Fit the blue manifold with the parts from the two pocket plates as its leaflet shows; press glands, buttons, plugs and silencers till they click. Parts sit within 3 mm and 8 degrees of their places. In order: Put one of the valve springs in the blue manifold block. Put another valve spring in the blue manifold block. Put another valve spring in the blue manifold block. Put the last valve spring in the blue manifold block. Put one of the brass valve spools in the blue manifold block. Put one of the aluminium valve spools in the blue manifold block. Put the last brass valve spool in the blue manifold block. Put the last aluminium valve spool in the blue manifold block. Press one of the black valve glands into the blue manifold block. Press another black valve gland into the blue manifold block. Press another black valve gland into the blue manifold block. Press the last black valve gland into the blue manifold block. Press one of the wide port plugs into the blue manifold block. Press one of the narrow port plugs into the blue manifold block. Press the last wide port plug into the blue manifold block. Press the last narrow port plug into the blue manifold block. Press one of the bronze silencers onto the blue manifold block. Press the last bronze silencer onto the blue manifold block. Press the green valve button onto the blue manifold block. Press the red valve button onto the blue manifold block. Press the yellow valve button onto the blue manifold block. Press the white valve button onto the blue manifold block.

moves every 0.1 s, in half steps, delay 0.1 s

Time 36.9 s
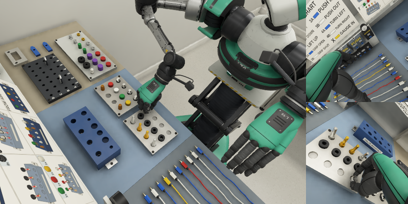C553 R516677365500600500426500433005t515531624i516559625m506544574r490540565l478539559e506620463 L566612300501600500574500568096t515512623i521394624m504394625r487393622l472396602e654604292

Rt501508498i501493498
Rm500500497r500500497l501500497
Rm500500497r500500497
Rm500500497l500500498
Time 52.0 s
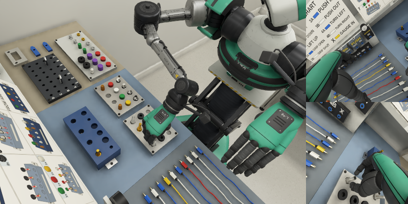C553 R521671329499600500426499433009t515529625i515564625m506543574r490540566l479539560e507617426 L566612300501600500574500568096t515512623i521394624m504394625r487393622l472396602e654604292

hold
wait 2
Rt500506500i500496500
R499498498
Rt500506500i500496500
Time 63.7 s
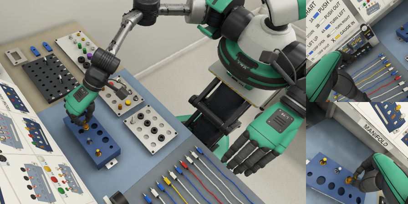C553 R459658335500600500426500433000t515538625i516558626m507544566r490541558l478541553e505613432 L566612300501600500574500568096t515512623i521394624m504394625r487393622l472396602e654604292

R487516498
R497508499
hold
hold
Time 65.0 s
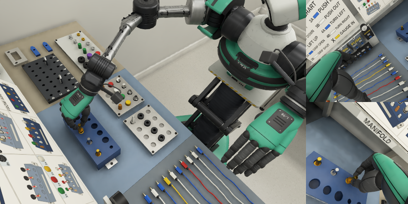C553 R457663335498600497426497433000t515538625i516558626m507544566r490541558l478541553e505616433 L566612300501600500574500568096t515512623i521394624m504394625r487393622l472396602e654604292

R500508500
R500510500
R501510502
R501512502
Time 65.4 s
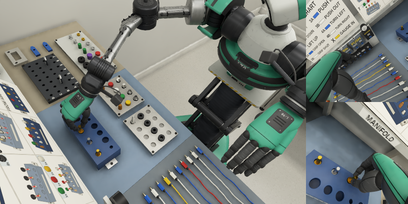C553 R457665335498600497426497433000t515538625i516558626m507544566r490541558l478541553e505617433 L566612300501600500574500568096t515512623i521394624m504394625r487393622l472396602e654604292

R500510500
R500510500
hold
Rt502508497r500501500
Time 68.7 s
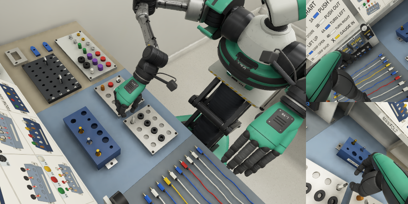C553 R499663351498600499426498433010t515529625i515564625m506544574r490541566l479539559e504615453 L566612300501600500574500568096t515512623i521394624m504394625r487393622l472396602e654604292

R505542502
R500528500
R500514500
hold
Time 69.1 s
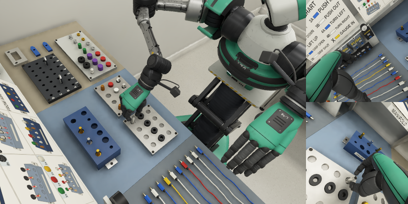C553 R501671352499600500426499433010t515529625i515564625m506544574r490541566l479539559e504617453 L566612300501600500574500568096t515512623i521394624m504394625r487393622l472396602e654604292

hold
R500500500
Rt500504499i500499500
Rt500507499i500496500
R500500500
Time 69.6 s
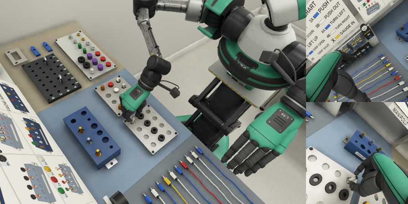C553 R501671352499600500426499433008t515531624i515563625m506544574r490541566l479539559e504618453 L566612300501600500574500568096t515512623i521394624m504394625r487393622l472396602e654604292

Ri500496500
Rt500503500i501496500
R500500500i501496500
Rt500499500i500499500
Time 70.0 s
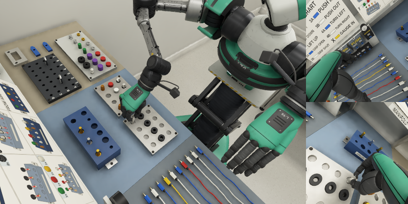C553 R501671351499600500426499433000t515536624i516559626m506544574r490541566l479539559e504618453 L566612300501600500574500568096t515512623i521394624m504394625r487393622l472396602e654604292

Rt500503499i500496499m500500499r500500499l500500499
Rt500506498i500495498m500500497r500500497l501500497
Rt501507498i501494498
R500494500m500500497r500500497l501501497
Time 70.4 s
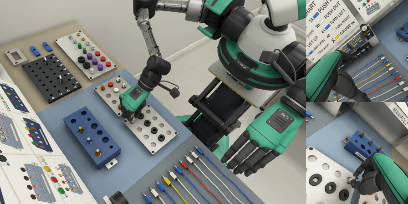C553 R501672351499600500426499433000t515536624i516557625m506544572r490541564l479539557e504618453 L566612300501600500574500568096t515512623i521394624m504394625r487393622l472396602e654604292

R500486500m500500497r500500497l500500498
R500468500m500500497l500500498
R493452499m500500497r500500497l500501498
R469440496e499474503
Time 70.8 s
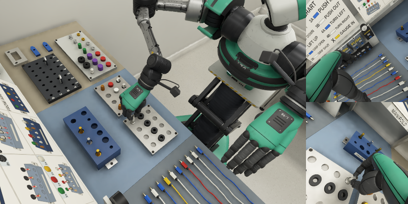C553 R501667351499600500426499433000t516536624i516557625m506544569r490540561l479539555e504616453 L566612300501600500574500568096t515512623i521394624m504394625r487393622l472396602e654604292

R442440492m500500497r500501498l500501499e499474498
R414456486e499482494
R397478484e499494485
R390490483e499498476
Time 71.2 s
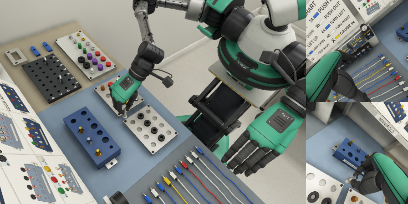C553 R487657350500600500426500433000t516536624i516557625m506544566r490541559l478541553e504612452 L566612300501600500574500568096t515512623i521394624m504394625r487393622l472396602e654604292

R390496483e499502471
R388498484e499502464
R388500484
R400502485
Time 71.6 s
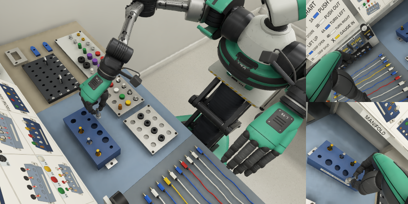C553 R464656346500600500426500433000t516536624i516557625m506544566r490541558l478541553e504612444 L566612300501600500574500568096t515512623i521394624m504394625r487393622l472396602e654604292

R415510488
R443514491
R472518494
R492514497
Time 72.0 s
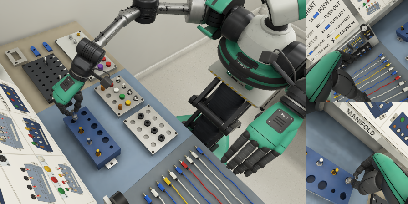C553 R449658344500600500426500433000t516536624i516557625m506544566r490541558l478541553e504614437 L566612300501600500574500568096t515512623i521394624m504394625r487393622l472396602e654604292

hold
hold
hold
hold
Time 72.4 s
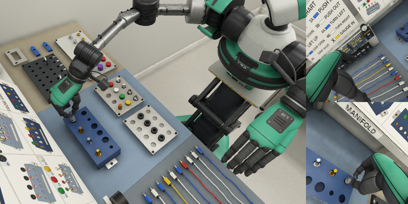C553 R448660344499600500426500433000t516536624i516557625m506544566r490541558l478541553e504614437 L566612300501600500574500568096t515512623i521394624m504394625r487393622l472396602e654604292

R503502501497500504500
R503506501
R501508502
R500510500
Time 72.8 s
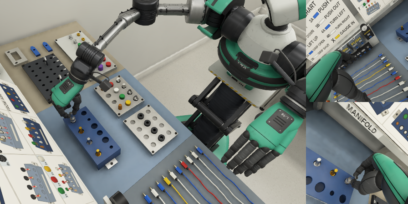C553 R448661344498600499426498433000t516536624i516557625m506544566r490541558l478541553e504615438 L566612300501600500574500568096t515512623i521394624m504394625r487393622l472396602e654604292

R500510500
R500510500
R501510502
R501512502
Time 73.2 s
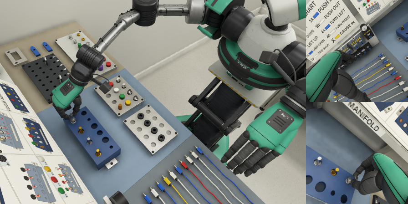C553 R448663344498600499426498433000t516536624i516557625m506544566r490541558l478541553e504616438 L566612300501600500574500568096t515512623i521394624m504394625r487393622l472396602e654604292

R500512500
R500510500
R500510500
R500510500
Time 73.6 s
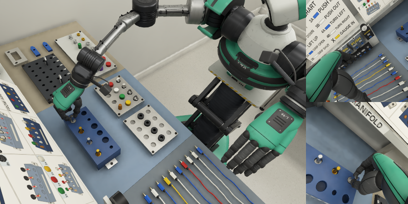C553 R448666344498600499426498433000t516536624i516557625m506544566r490541558l478541553e504617438 L566612300501600500574500568096t515512623i521394624m504394625r487393622l472396602e654604292

R500510500
R500508500
hold
hold
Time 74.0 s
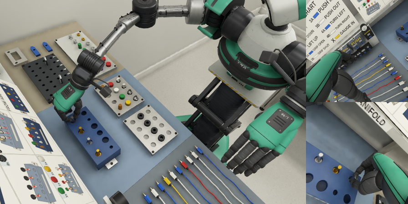C553 R448667344498600499426498433000t516536624i516557625m506544566r490541558l478541553e504618438 L566612300501600500574500568096t515512623i521394624m504394625r487393622l472396602e654604292

hold
Rt501505499i500497499r500501499
Rt500495501i499509502m500500501r500501500
Rt500479503i499525503m500499503r500500502
Rt498461501i498535501m500498504r500500503l500500502
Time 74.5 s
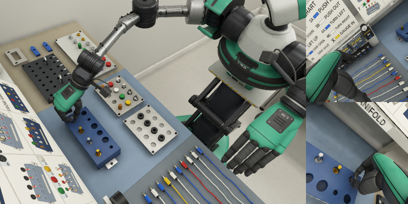C553 R448667344498600499426498433004t516534624i515562626m506544566r490542558l478541553e504618438 L566612300501600500574500568096t515512623i521394624m504394625r487393622l472396602e654604292

Rt499457498i499531499m500499505r500500504
Rt500471496i501525495m500500506r500500504l500499505
Rt501486497r500500502
Rr500500502l501499503
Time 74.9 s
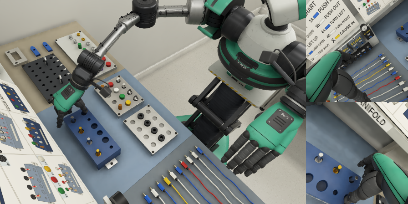C553 R448667344498600499426498433066t515490624i515599626m506543573r490542563l478540557e504618438 L566612300501600500574500568096t515512623i521394624m504394625r487393622l472396602e654604292

hold
Rt500501500i500501500r500498503l500500501
R501492502t500506501i500495500l500500501
R501480502t500511501i500489500
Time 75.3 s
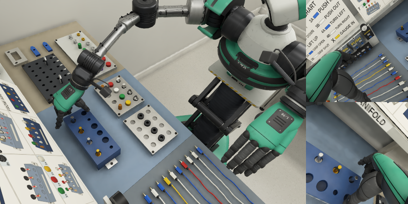C553 R448667344498600499426498433066t515490624i516600626m506543574r490540566l478539559e504618438 L566612300501600500574500568096t515512623i521394624m504394625r487393622l472396602e654604292

R504470500t500514500i500488497e499482507
R511464499t499513495i499489490
R528470497t499512489i500488483
R549480495t501512484i501490486
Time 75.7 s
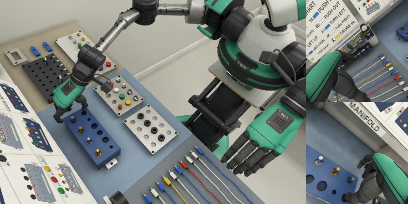C553 R451661344498600499426497433040t515508620i515582616m506543574r490540566l479539560e504614439 L566612300501600500574500568096t515512623i521394624m504394625r487393622l472396602e654605292

R568492496t501510487i501490492
R580496494t501511492i500497498
R587500493t500503497i500496499
R588500492t501504499i501497500
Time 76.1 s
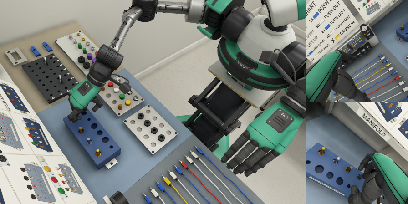C553 R466660342497600498426497433024t516520606i516574608m506543574r490540566l479539560e504614444 L566612300501600500574500568096t515512623i521394624m504394625r487393622l472396602e654605292

R590500491e500492504
R588500492501500497500t500503500i500498500
R588498492t500499500
R588500492t500501500i500497499m500500498r500501498l500500498
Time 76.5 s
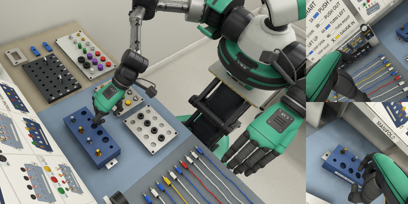C553 R485660341498600498426498433020t517522606i517571608m506543574r490540566l479539560e504613444 L566612300501600500574500568096t515512623i521394624m504394625r487393622l472396602e654604292

R588500492502500499500i500499500m500501500r500501500l501500500
R590500491t500502499i500498499m500500499r500500499l500500499
R589500490t500501500i500501500m500500501r500500501l500500501
R588500491e503492471
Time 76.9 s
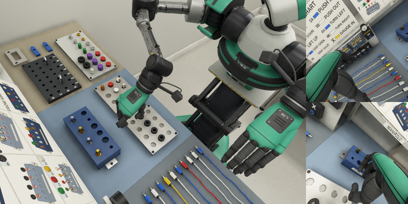C553 R503660339498600499426498433018t517523606i517569607m506543573r490540566l479539559e504614440 L566612300501600500574500568096t515512623i521394624m504394625r487393622l472396602e654604292

R588504492501498497500
R587512493
R578532493
R564550494502500499500
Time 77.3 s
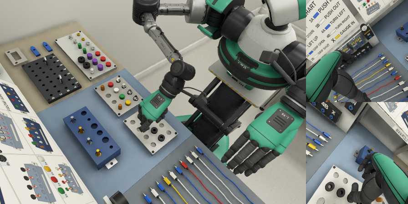C553 R521663337499600499426499433018t517523606i517570607m506543574r490540566l479539560e505614433 L566612300501600500574500568096t515512623i521394624m504394625r487393622l472396602e654604292

R547564496
R530568498e507526478
R515560499e503520489
R504544500
